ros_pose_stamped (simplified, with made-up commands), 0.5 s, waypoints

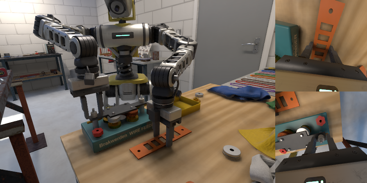R 546 -94 104, 0 0 -100, 51 -86 0, 36. L 578 127 12, 0 0 -100, 86 50 0, 52. Base. Camera 1008 39 327, -95 3 -32, 5 100 -5
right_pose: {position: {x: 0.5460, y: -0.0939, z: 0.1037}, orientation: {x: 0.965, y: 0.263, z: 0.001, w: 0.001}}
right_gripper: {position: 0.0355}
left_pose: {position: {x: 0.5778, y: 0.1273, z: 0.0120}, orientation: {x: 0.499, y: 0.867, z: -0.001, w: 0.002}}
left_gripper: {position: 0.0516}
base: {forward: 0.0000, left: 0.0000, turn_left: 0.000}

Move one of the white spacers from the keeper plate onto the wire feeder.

right_pose: {position: {x: 0.5458, y: -0.0939, z: 0.1107}, orientation: {x: 0.965, y: 0.263, z: 0.000, w: 0.001}}
right_gripper: {position: 0.0000}
left_pose: {position: {x: 0.5775, y: 0.1274, z: 0.0190}, orientation: {x: 0.498, y: 0.867, z: -0.003, w: 0.001}}
left_gripper: {position: 0.0666}
base: {forward: 0.0001, left: 0.0001, turn_left: 0.000}
